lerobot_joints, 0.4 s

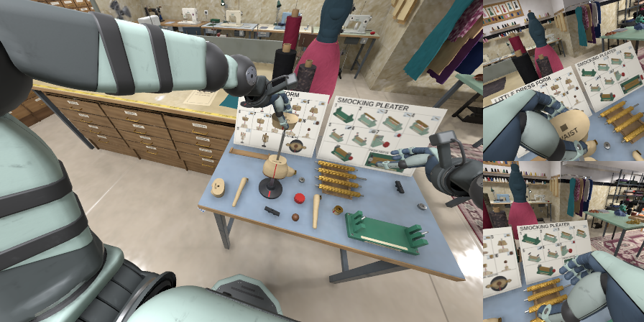R joints 160 65 54 133 70 11 34, 481 -262 319, 50 51 -70, 71 -70 0, 53, tips 13 6 104, 17 72 105, 3 72 105, -11 72 102. L joints 162 8 26 102 -1 -17 26, 531 -1 356, 1 -55 -83, -100 3 -3, 42, tips 13 -10 105, 18 -65 106, 3 -65 105, -11 -64 102. Torso joints 734. Base. Head 15 49. Camera 128 18 615, 64 18 -75, 27 -96 0
{"right_j1.pos": 159.9, "right_j2.pos": 65.0, "right_j3.pos": 54.1, "right_j4.pos": 132.6, "right_j5.pos": 69.7, "right_j6.pos": 11.4, "right_j7.pos": 34.0, "right_grip.pos": 66, "right_thumb_x.pos": 13.1, "right_thumb_y.pos": 6.2, "right_thumb_z.pos": 104.5, "right_index_x.pos": 17.3, "right_index_y.pos": 71.9, "right_index_z.pos": 105.3, "right_middle_x.pos": 3.1, "right_middle_y.pos": 72.3, "right_middle_z.pos": 104.9, "right_ring_x.pos": -10.7, "right_ring_y.pos": 72.5, "right_ring_z.pos": 102.2, "left_j1.pos": 162.4, "left_j2.pos": 8.4, "left_j3.pos": 25.7, "left_j4.pos": 102.4, "left_j5.pos": -1.0, "left_j6.pos": -17.1, "left_j7.pos": 26.3, "left_grip.pos": 53, "left_thumb_x.pos": 12.8, "left_thumb_y.pos": -10.2, "left_thumb_z.pos": 104.6, "left_index_x.pos": 17.7, "left_index_y.pos": -65.0, "left_index_z.pos": 105.7, "left_middle_x.pos": 3.4, "left_middle_y.pos": -65.4, "left_middle_z.pos": 105.5, "left_ring_x.pos": -10.7, "left_ring_y.pos": -63.9, "left_ring_z.pos": 102.5, "t1.pos": 733.8, "forward.pos": 0.0, "left.pos": 0.0, "turn_left.pos": 0.0, "pan.pos": 15.5, "tilt.pos": 48.6}

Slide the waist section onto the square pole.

{"right_j1.pos": 159.9, "right_j2.pos": 65.0, "right_j3.pos": 54.1, "right_j4.pos": 132.5, "right_j5.pos": 69.7, "right_j6.pos": 11.4, "right_j7.pos": 33.9, "right_grip.pos": 66, "right_thumb_x.pos": 13.1, "right_thumb_y.pos": 5.7, "right_thumb_z.pos": 104.5, "right_index_x.pos": 17.2, "right_index_y.pos": 71.9, "right_index_z.pos": 105.3, "right_middle_x.pos": 3.1, "right_middle_y.pos": 72.6, "right_middle_z.pos": 104.9, "right_ring_x.pos": -10.7, "right_ring_y.pos": 72.5, "right_ring_z.pos": 102.3, "left_j1.pos": 162.6, "left_j2.pos": 7.5, "left_j3.pos": 26.4, "left_j4.pos": 103.6, "left_j5.pos": -0.5, "left_j6.pos": -15.4, "left_j7.pos": 27.2, "left_grip.pos": 34, "left_thumb_x.pos": 12.8, "left_thumb_y.pos": -26.5, "left_thumb_z.pos": 102.6, "left_index_x.pos": 17.5, "left_index_y.pos": -56.1, "left_index_z.pos": 104.5, "left_middle_x.pos": 3.6, "left_middle_y.pos": -61.3, "left_middle_z.pos": 104.5, "left_ring_x.pos": -10.4, "left_ring_y.pos": -62.4, "left_ring_z.pos": 102.0, "t1.pos": 733.9, "forward.pos": 0.0, "left.pos": -0.1, "turn_left.pos": 0.0, "pan.pos": 15.5, "tilt.pos": 48.6}
